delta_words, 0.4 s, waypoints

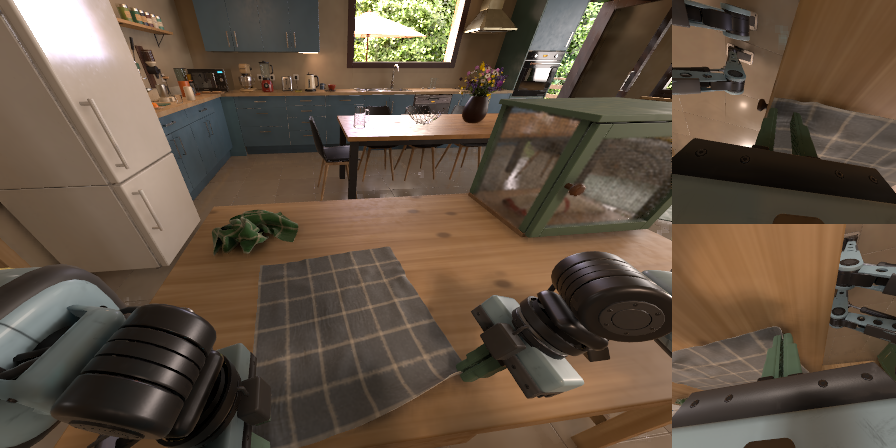R 208 390 156, -39 92 1, 13 7 -99, 2. L -100 389 84, 20 98 4, -21 0 98, 20. Base. Head -8 35. Camera 1214, 0 57 82, 100 0 0

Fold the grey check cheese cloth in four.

R right 0 open 3 L right 1 near 2 tipaway 0 open 18 B500500500 E500501
